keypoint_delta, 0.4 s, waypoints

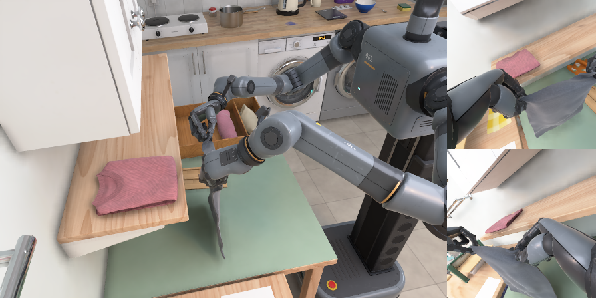R -80 567 741, 16 37 -91, -97 -9 -21, 0, tips 16 36 124, 24 51 125, 6 49 126, -14 43 56. L -39 538 536, -12 95 29, 99 8 15, 0, tips 16 -41 122, 25 -58 124, 6 -55 124, -14 -43 56. Base. Camera 1699, -3 64 77, 100 5 0

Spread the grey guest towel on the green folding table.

R500521500500499500500499500t503524492i499488496m500489494r500500500 L501522500t503487495i499508497m500507497r500500500 B500500500
